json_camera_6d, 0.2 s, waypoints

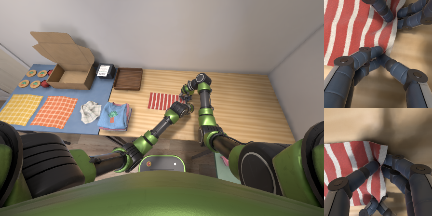R 175 -68 945, -3 48 88, 99 12 -3, 0, tips 0 -8 145, 12 11 146, -12 8 147. L 155 -6 899, -3 -7 100, 100 1 3, 0, tips 0 6 145, 12 -1 146, -12 -2 146. Base. Head 0 63. Camera 829, 0 -45 -89
{"right": {"position": [0.175, -0.068, 0.945], "rotation": [0.124, -0.867, 0.482, 0.992, 0.125, -0.030], "gripper": 0.000, "thumb": [0.000, -0.008, 0.145], "index": [0.012, 0.011, 0.146], "middle": [-0.012, 0.008, 0.147]}, "left": {"position": [0.155, -0.006, 0.899], "rotation": [0.009, -0.997, -0.070, 0.999, 0.007, 0.034], "gripper": 0.000, "thumb": [0.000, 0.006, 0.145], "index": [0.012, -0.001, 0.146], "middle": [-0.012, -0.002, 0.146]}, "base": [0.000, 0.000, 0.000], "head": [0.001, 1.099]}

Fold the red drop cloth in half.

{"right": {"position": [0.174, -0.066, 0.948], "rotation": [0.123, -0.865, 0.486, 0.992, 0.124, -0.030], "gripper": 0.000, "thumb": [0.000, -0.002, 0.145], "index": [0.012, 0.005, 0.146], "middle": [-0.012, 0.001, 0.146]}, "left": {"position": [0.156, -0.006, 0.899], "rotation": [0.009, -0.997, -0.070, 0.999, 0.007, 0.035], "gripper": 0.000, "thumb": [0.000, -0.023, 0.126], "index": [0.012, 0.022, 0.132], "middle": [-0.012, 0.020, 0.133]}, "base": [0.000, 0.000, 0.000], "head": [0.001, 1.099]}
